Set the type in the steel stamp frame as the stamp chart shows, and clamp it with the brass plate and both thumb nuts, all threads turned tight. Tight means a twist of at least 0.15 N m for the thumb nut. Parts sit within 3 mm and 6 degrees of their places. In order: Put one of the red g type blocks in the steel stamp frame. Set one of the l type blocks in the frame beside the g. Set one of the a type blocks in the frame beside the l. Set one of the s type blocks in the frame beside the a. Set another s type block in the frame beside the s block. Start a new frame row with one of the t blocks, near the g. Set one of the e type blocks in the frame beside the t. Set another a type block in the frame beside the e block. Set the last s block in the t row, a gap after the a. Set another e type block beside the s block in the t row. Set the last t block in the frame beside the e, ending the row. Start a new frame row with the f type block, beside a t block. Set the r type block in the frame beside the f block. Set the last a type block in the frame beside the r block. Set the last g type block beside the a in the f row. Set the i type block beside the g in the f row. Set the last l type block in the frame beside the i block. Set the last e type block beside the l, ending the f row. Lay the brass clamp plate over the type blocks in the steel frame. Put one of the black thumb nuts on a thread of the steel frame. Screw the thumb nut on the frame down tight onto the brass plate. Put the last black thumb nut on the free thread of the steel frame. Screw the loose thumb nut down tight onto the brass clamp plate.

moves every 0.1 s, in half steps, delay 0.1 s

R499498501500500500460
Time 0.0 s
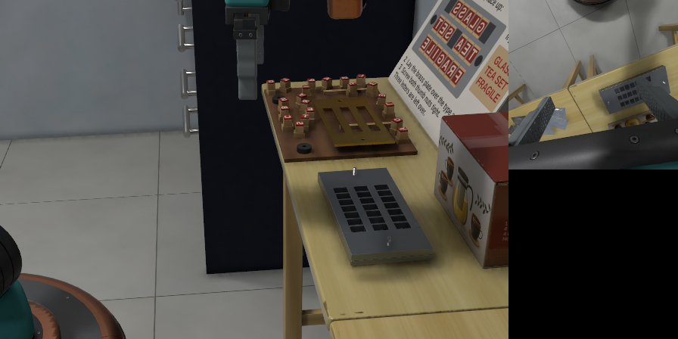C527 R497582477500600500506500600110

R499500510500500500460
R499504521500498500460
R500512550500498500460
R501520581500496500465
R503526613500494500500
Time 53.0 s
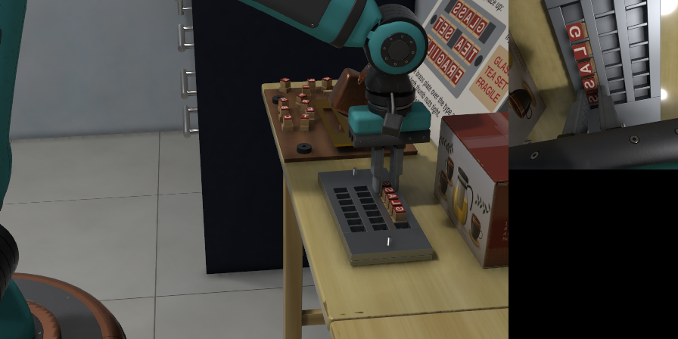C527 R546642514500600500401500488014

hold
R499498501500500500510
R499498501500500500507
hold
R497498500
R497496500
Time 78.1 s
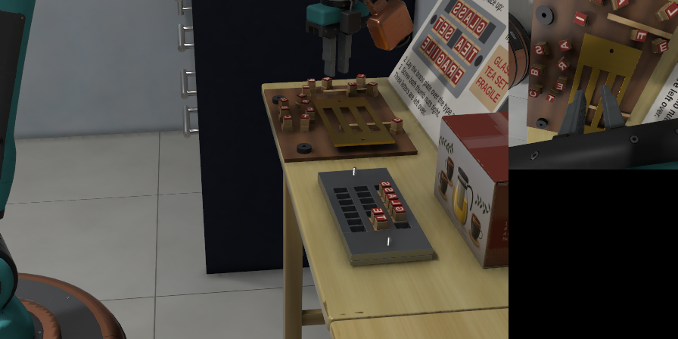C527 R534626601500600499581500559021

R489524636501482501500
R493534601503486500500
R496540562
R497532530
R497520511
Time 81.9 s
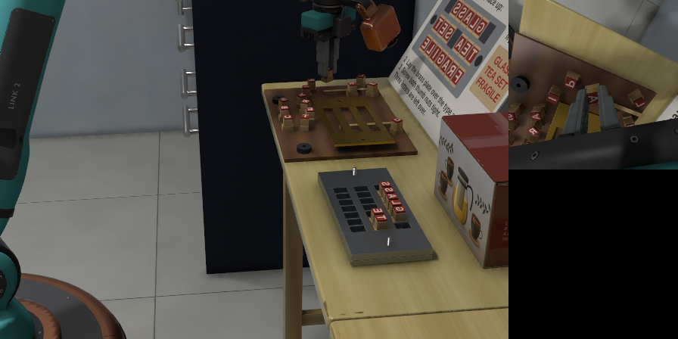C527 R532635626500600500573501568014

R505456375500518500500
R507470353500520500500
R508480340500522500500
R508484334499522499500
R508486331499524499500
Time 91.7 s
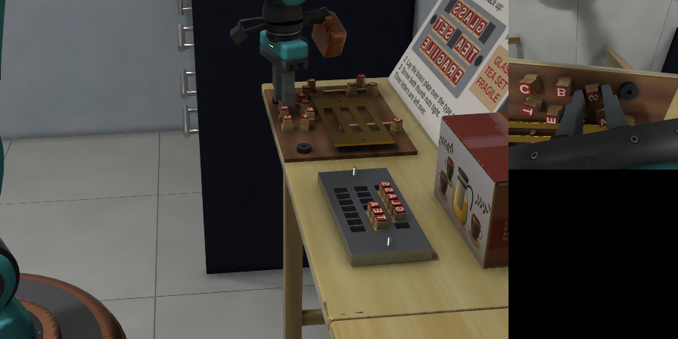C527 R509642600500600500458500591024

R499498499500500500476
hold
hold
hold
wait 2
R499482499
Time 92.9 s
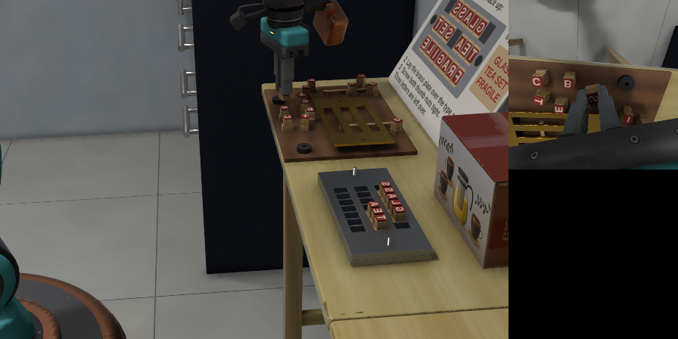C527 R510634599500600500460500592014

R533456393500562500500
R540468367500576500500
R546476350500586500500
R548480342499590499500
R549486340499592499500
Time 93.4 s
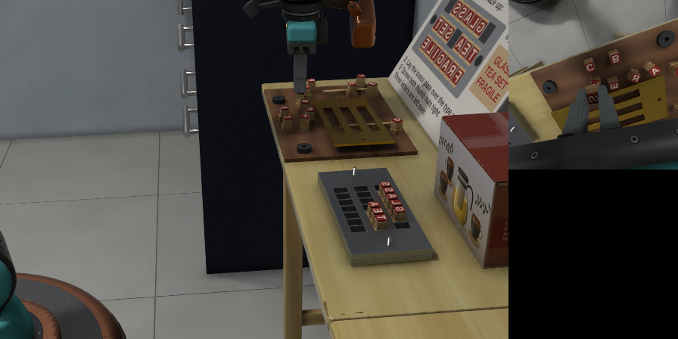C527 R517626576499600501506499600014

R551490339497594500500
R549494337497594500500
R549496337497594500500
R549500337497594500500
R549504337497594500500
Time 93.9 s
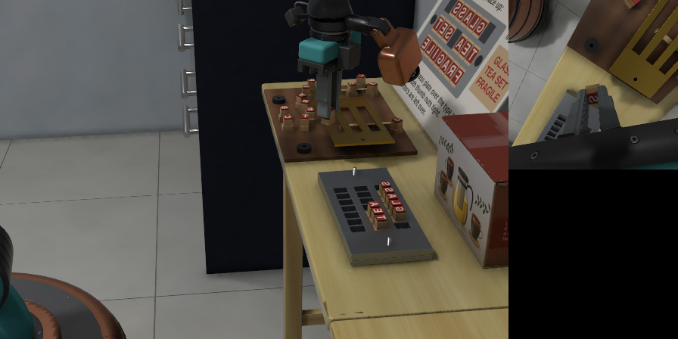C527 R527624544500600501566500576014

R549508340497592500500
R547512346499588499500
R540522370499574499500
R530534399499558499500
R520542436497538500500
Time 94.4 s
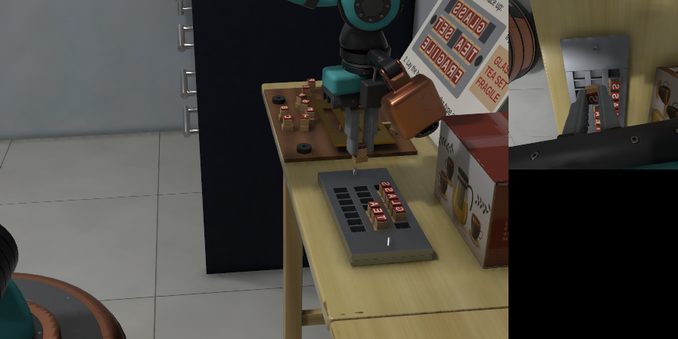C527 R537627515500600501597500525014

R509542464
R502530486
hold
hold
hold
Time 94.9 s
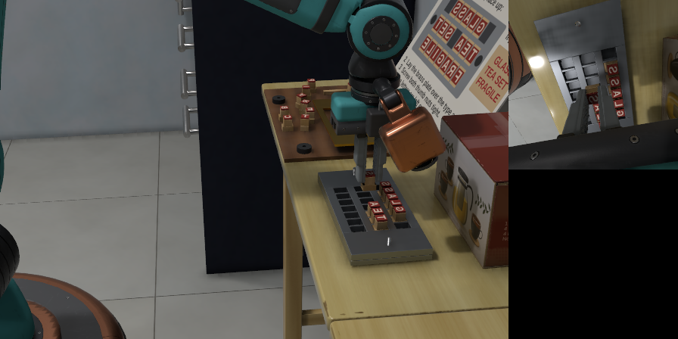C527 R539634508500600500599500513014

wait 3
R499498501
hold
hold
R499506501493502493500
R497514503485502486500
R497522503481502482500
R497522503481500482500
R499518501487500488500
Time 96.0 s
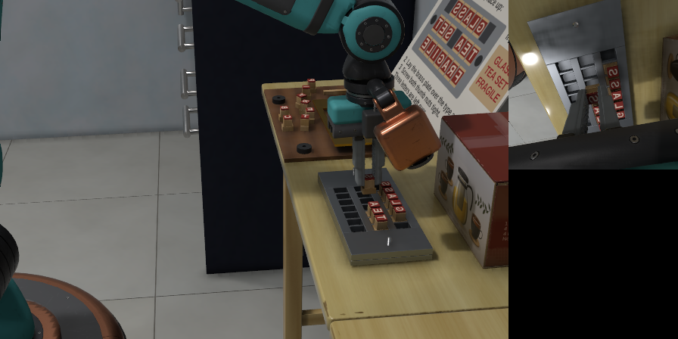C527 R539636509505600494599496512014

R499514501
R496506502
R496504502
R496504502503500503500
R497506500507500507500
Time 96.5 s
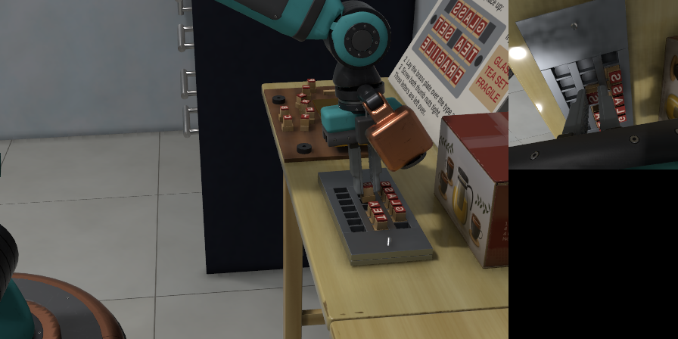C527 R539639509510599488599491513014

R499510499517500514500
R501514499523500519500
R501510499520498516500
hold
R500500500
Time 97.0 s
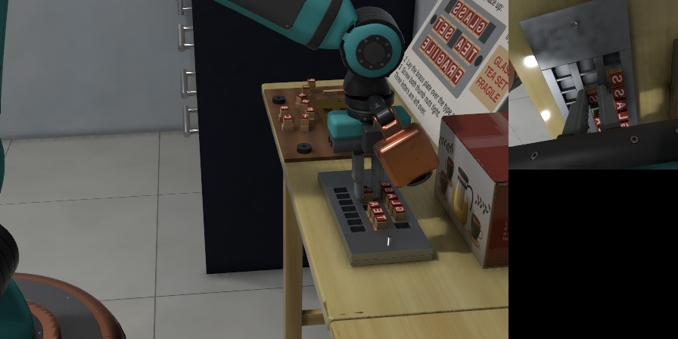C527 R539641509501600499599499512014

hold
hold
R499498501500500500510
R499498501500500500507
hold
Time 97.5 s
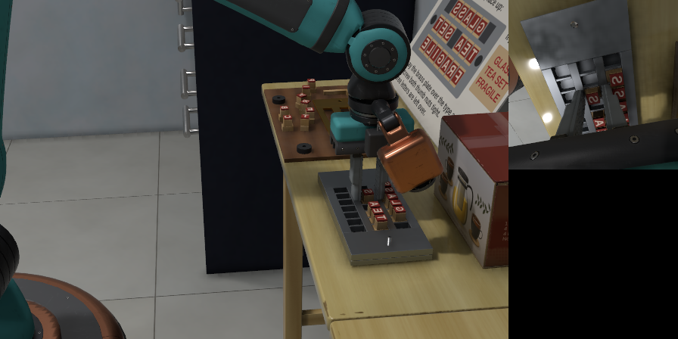C527 R539642509500600500599500513024

hold
R499496499
R499484499
R499470501
R500450511500504500500
R501438528500508500500
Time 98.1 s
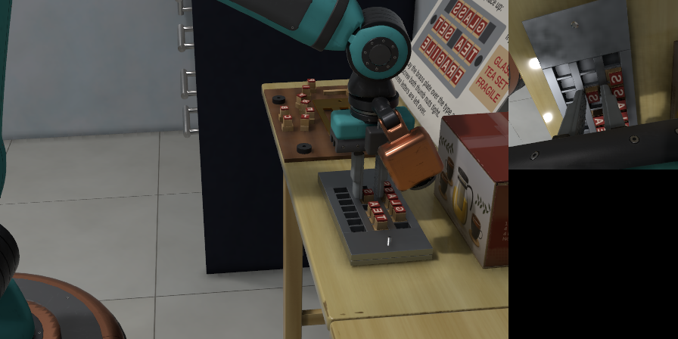C527 R539640509500600500599500513021

R506440564500514500500
R511450596500522500500
R516464628500528500500
R518474647500532500503
R518478655500534500500
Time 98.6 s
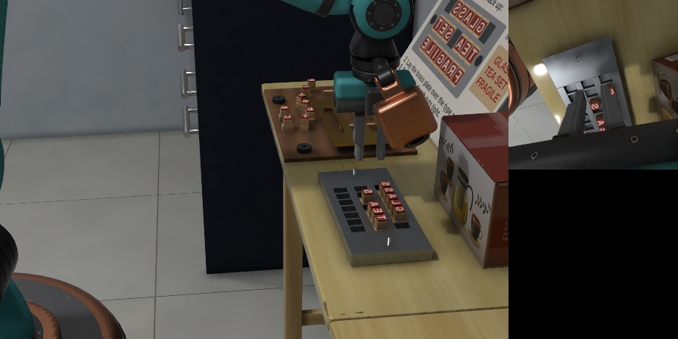C527 R541630522500600500600500502021

R518482658500536500500
R520484659500536500500
R520488659501536499500
R518488661503536500500
R518490661503536500500
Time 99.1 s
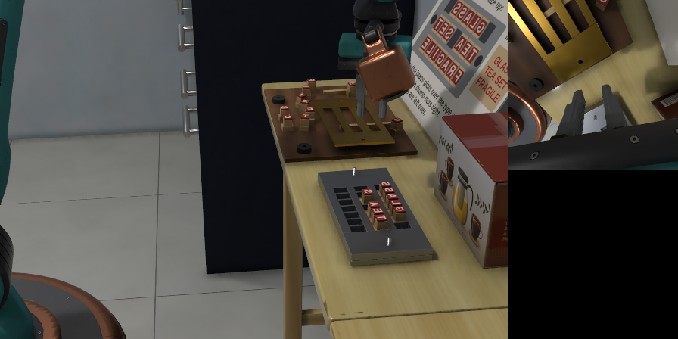C527 R545626554500600499597500478024

R520494659501536501500
R520496659500536500500
R520498659501536499500
R520500659501536499500
R520504657503536500500
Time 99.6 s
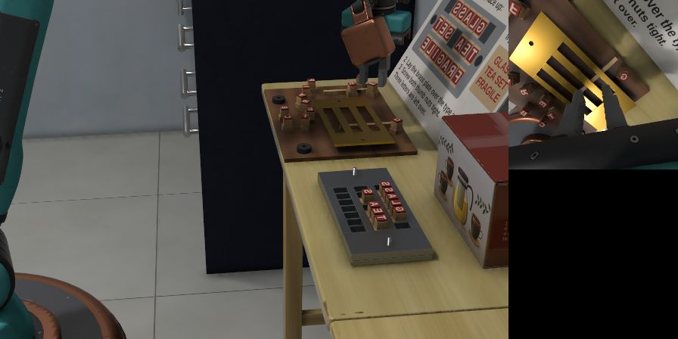C527 R549626586500600499589500454024

R520508651503534500500
R516520631503530500500
R513530606501524499500
R507536568501516499500
R504538537
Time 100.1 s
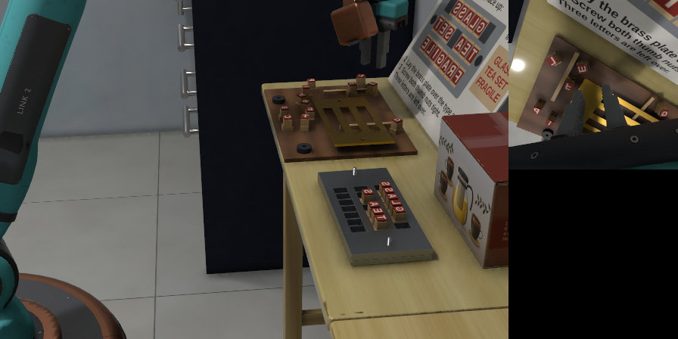C527 R553628615500600499576500435024

R500524514
hold
R500502500501500501500
R499498499
hold
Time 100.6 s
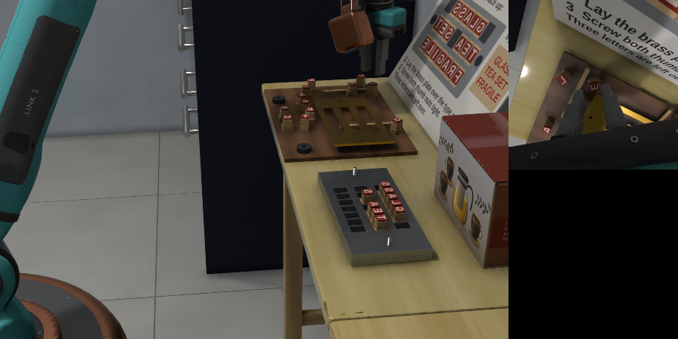C527 R554634620500600500573500432024

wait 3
R498496496
hold
hold
R497496497
hold
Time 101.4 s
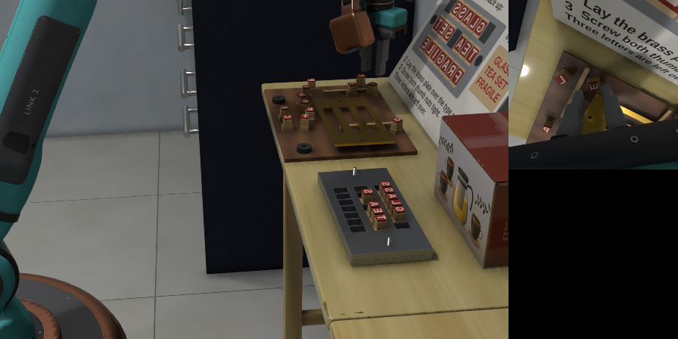C527 R554634620500600500573500432024

hold
R499506499
R499516499
R499528499
R499534499
R499534499
R499530499
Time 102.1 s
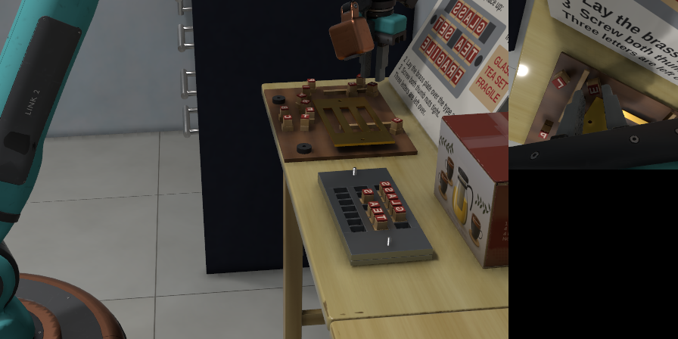C527 R554638620500600500573500432024

R499518499
hold
hold
R499498499500500500476
hold
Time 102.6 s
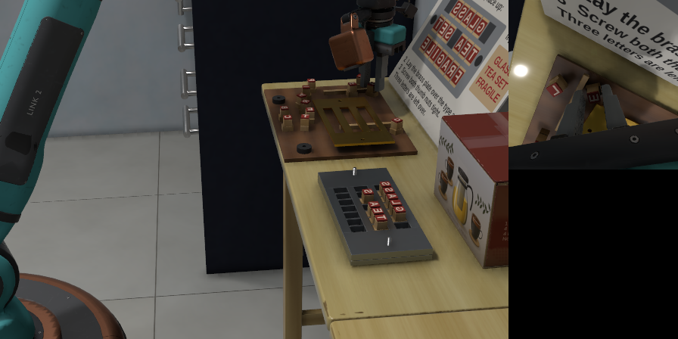C527 R554642620500600500573500432024

hold
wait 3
R499484499
R498468496
R498444493
R497426483500496500500
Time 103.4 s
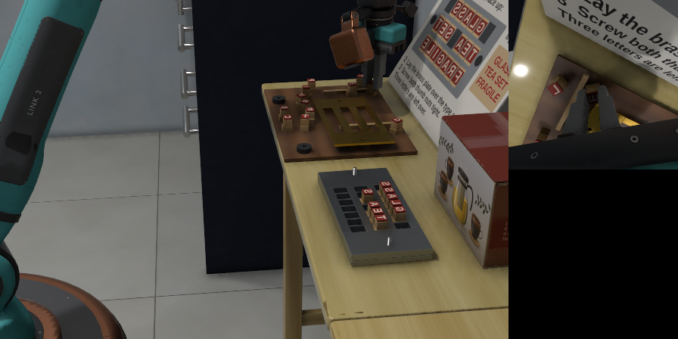C527 R554640620499600500573500432014

R493426458501490499500
R487436427500482500500
R480456390500474500500
R477468365500468500500
R476476348499466499500
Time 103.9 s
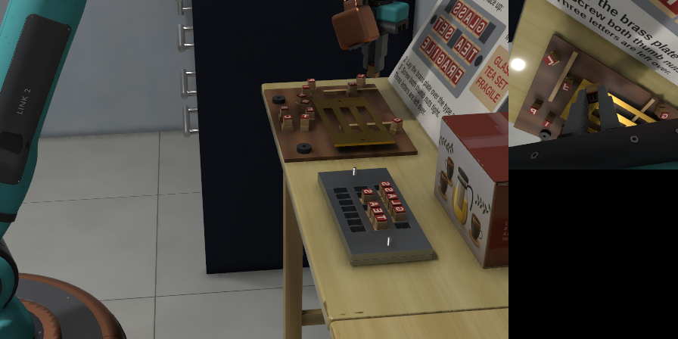C527 R552628610500600500579501439014

R476480342499464499500
R475486341499464499500
R476488339500462500500
R474492338500462500500
R474492338499462499500
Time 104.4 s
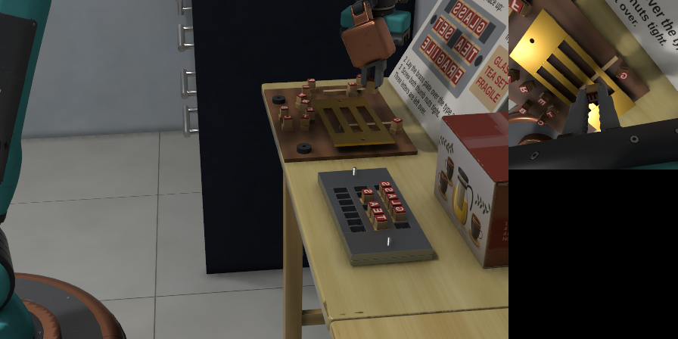C527 R548625579500600501592500460014

R473496339497464500500
R473498339497464500500
R476500339497462500500
R476504339499462499500
R476506339499462499500
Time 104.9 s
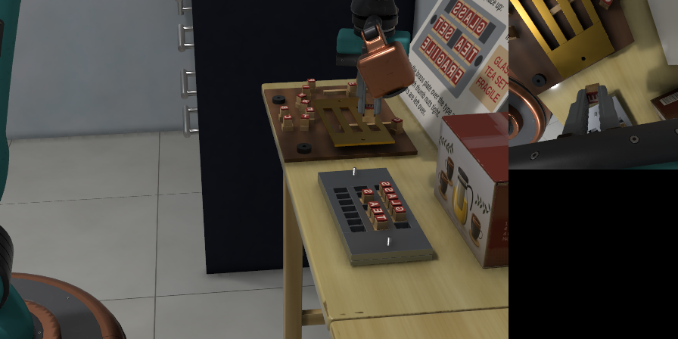C527 R543625547500600500599500485014

R476512345500464500500
R478522366500470500500
R482534394499476499500
R488540434497484500500
R493540463
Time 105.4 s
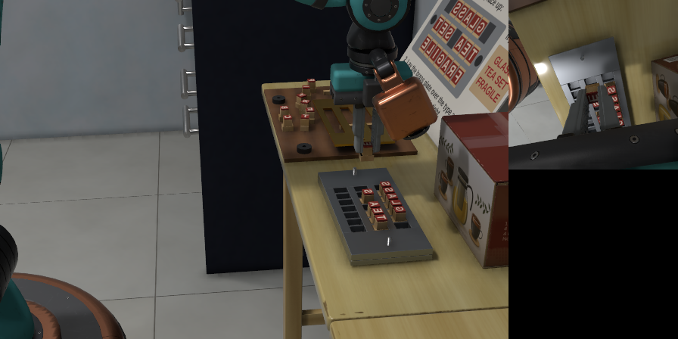C527 R539628518500600501600500509014

R498528484
hold
hold
hold
hold
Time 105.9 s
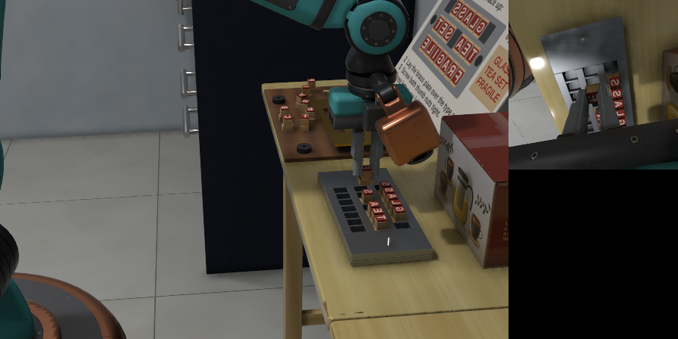C527 R538634513500600500599500513014

hold
hold
R499498501
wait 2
R497506503493500493500
R497514503484500485500
R497520503480500481500
R496522502481502482500
R497518500487502488500
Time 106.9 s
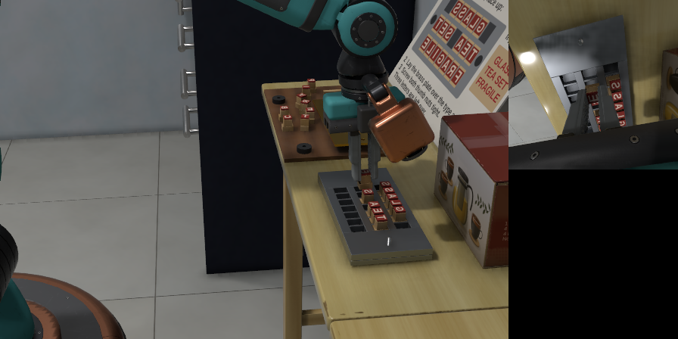C527 R538636514507599492599494513014

R497514500
R497508500
R496504502
R496504502504500504500
R497506500510498507500
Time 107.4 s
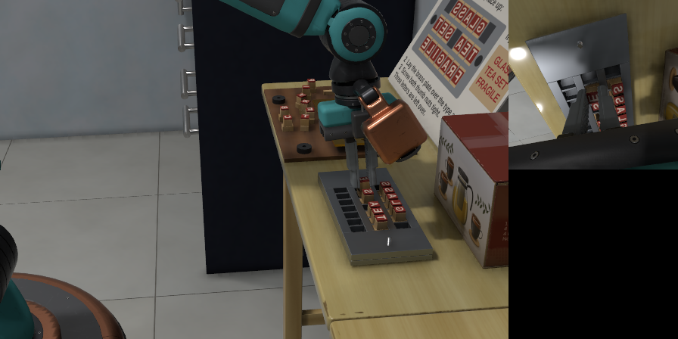C527 R538639514510599487599491512014

R500510500517498514500
R501514499523498519500
R501510499517500517500
hold
R500500500504500504500
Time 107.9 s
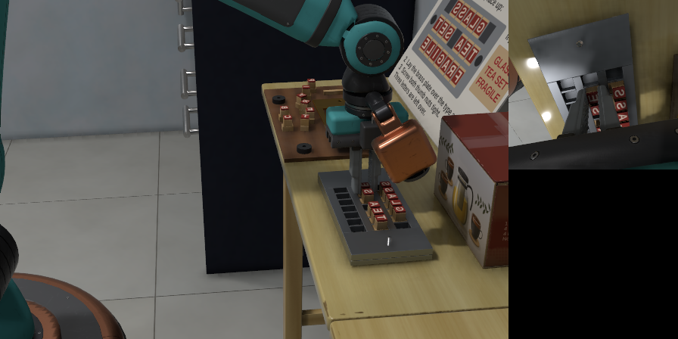C527 R538641514501600499599500513014

hold
hold
hold
R499498501500500500510
R499498501500500500507
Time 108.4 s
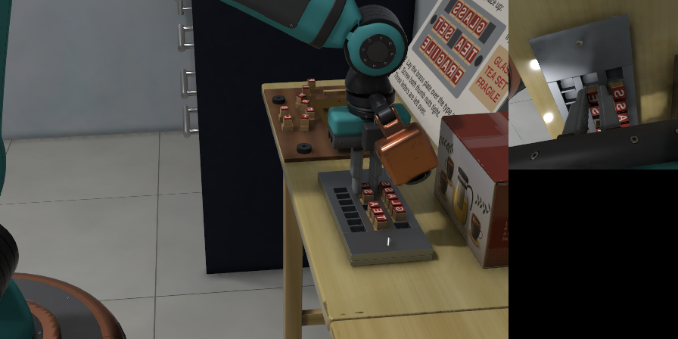C527 R538641514499600500599501513014

hold
R497498500
R497490500
R497478500
R496460504500498500500
R496444513499492499500
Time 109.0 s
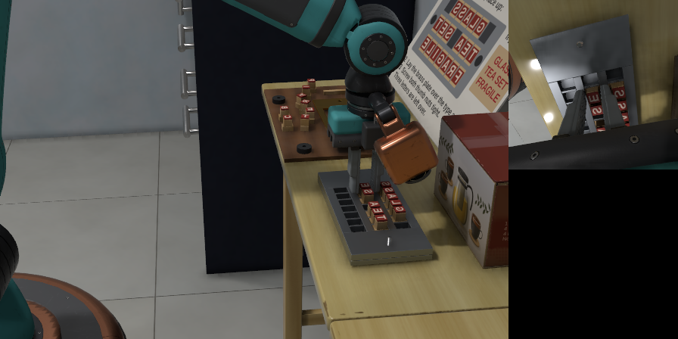C527 R538641514499600500599501513021

R488440536499480499500
R479446568500462500500
R467456601500444500500
R461466628500430500500
R457472644501422499500
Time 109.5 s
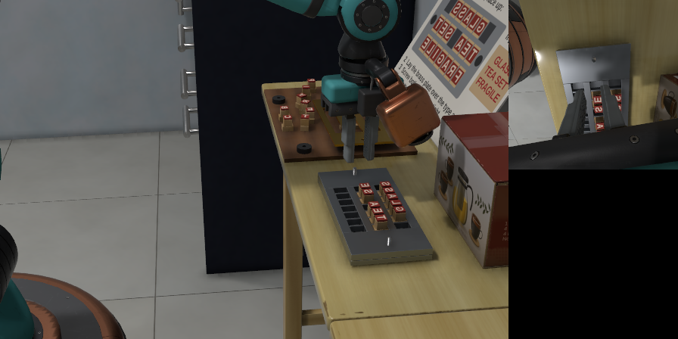C527 R536631523500600499595501530021

R453480651501418501500
R453486654501416501500
R452490655501414501500
R452494653503416500500
R453500651503416500500
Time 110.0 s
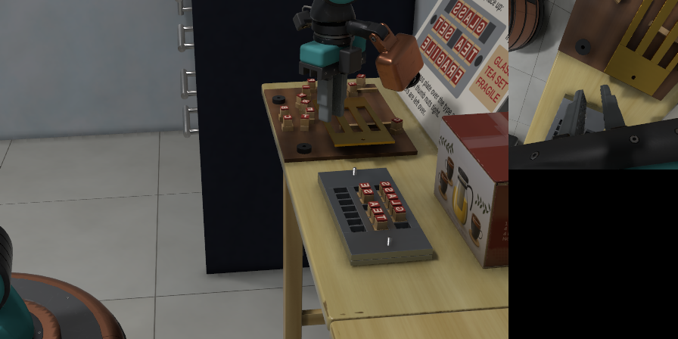C527 R527627553500600499565501576021

R458510634503426500500
R466522608501440501500
R477530574501458501500
R484536543501476501500
R492532520
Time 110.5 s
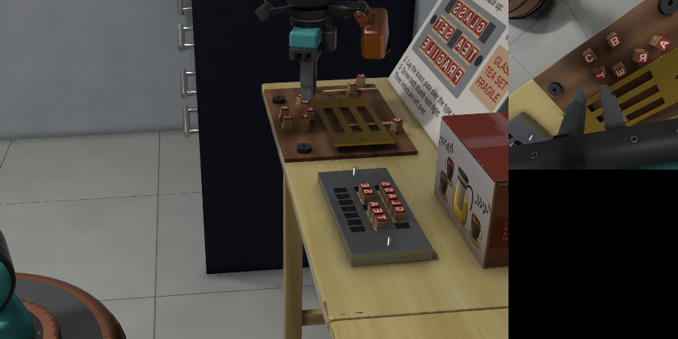C527 R520629578500600499521501598021

R496522507503496500500
hold
R499500499
hold
hold
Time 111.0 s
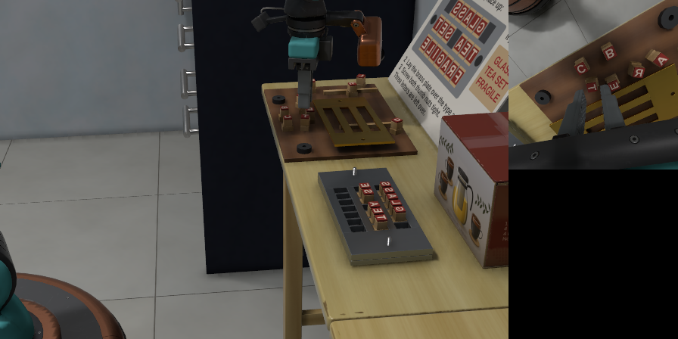C527 R519634581500600500516500599021

hold
hold
R498496496
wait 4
R499506499
R499516499
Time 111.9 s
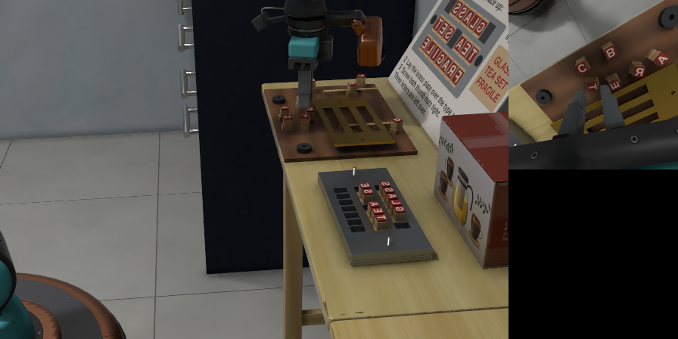C527 R519634580500600500516500599021

R499530499
R499536499
R497536497
R497530497
R499518499
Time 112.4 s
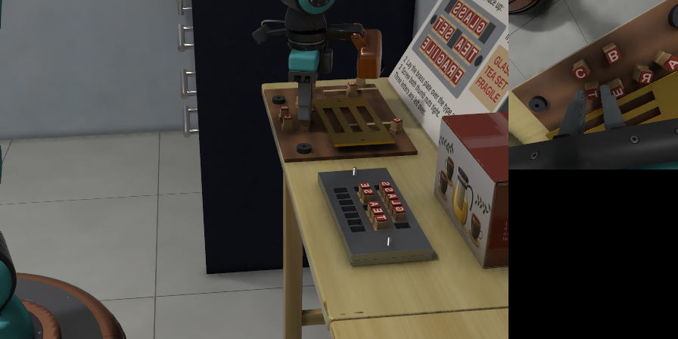C527 R519640580500600500516500599021

hold
hold
R499498499500500500479
hold
hold
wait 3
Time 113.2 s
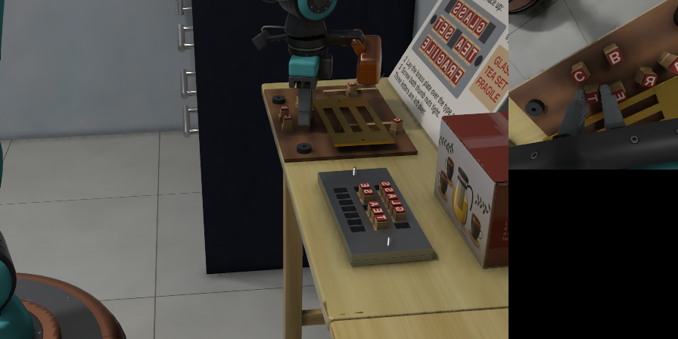C527 R519642580500600500516500599021

hold
hold
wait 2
R499484499
R497468497
R498446496500502500500
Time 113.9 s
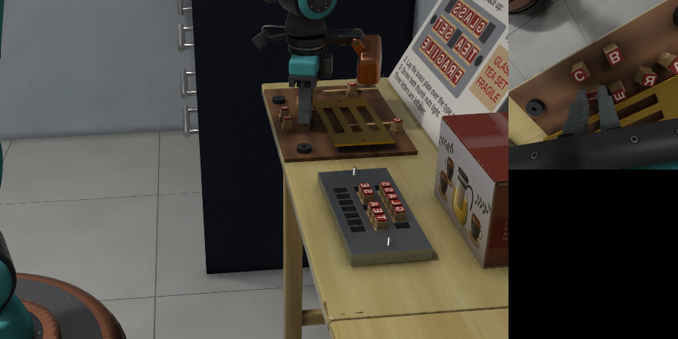C527 R519641580500600500516500599014

R501432487500508500500
R509432467500520500500
R517444439500536500500
R527458404500556500500
R536470375500572500500
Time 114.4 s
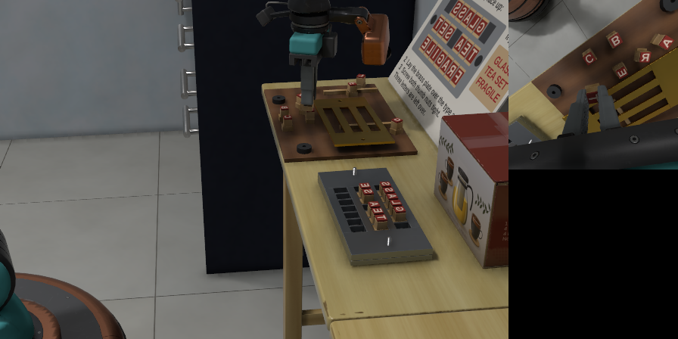C527 R521630575500600500529500596014

R540478356499584499500
R543484347499588499500
R544490343497590500500
R544496343497590500500
R544502346497590500500
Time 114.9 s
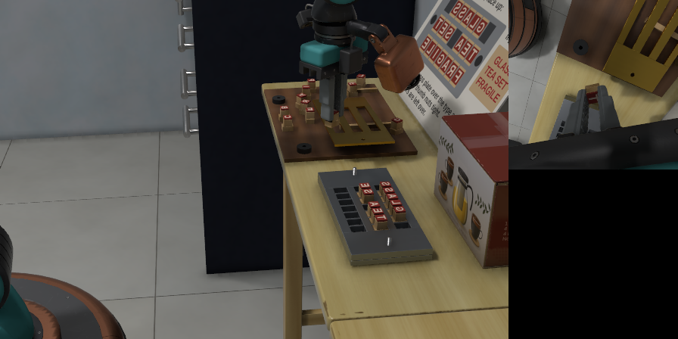C527 R529626546500600501577500564014

R541506355497584500500
R535516376499570499500
R526528406499554499500
R515536440499534499500
R508536469497518500500
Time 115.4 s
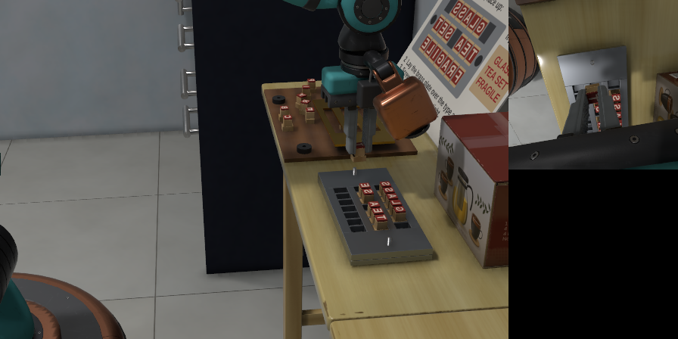C527 R537630521500600501598500518014

R504526487
hold
R499504499500502500500
hold
R497498500
